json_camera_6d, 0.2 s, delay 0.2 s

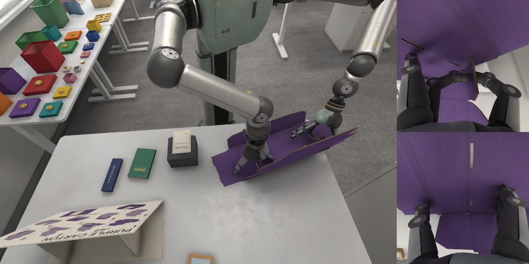R 223 133 795, 15 63 76, 93 -35 10, 126, tips 0 -76 145, 23 73 147, 0 74 147, -23 74 147. L 481 45 809, -20 88 44, 86 37 -35, 0, tips 0 23 128, 23 -88 141, 0 7 123, -23 -88 141. Base. Camera 1566, -11 -57 -81
{"right": {"position": [0.223, 0.133, 0.795], "rotation": [-0.329, -0.697, 0.638, 0.932, -0.349, 0.099], "gripper": 0.126, "thumb": [0.000, -0.076, 0.145], "index": [0.023, 0.073, 0.147], "middle": [0.000, 0.074, 0.147], "ring": [-0.023, 0.074, 0.147]}, "left": {"position": [0.481, 0.045, 0.809], "rotation": [0.475, -0.307, 0.825, 0.858, 0.372, -0.355], "gripper": 0.000, "thumb": [0.000, 0.023, 0.128], "index": [0.023, -0.088, 0.141], "middle": [0.000, 0.007, 0.123], "ring": [-0.023, -0.088, 0.141]}, "base": [0.000, 0.000, 0.000]}

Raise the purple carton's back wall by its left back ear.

{"right": {"position": [0.221, 0.140, 0.804], "rotation": [-0.323, -0.695, 0.642, 0.939, -0.320, 0.126], "gripper": 0.126, "thumb": [0.000, -0.072, 0.146], "index": [0.023, 0.055, 0.152], "middle": [0.000, 0.074, 0.147], "ring": [-0.023, 0.074, 0.147]}, "left": {"position": [0.480, 0.054, 0.823], "rotation": [0.524, -0.267, 0.809, 0.839, 0.327, -0.435], "gripper": 0.000, "thumb": [0.000, 0.007, 0.120], "index": [0.023, -0.089, 0.140], "middle": [0.000, 0.021, 0.115], "ring": [-0.023, -0.089, 0.140]}, "base": [0.000, 0.000, 0.000]}
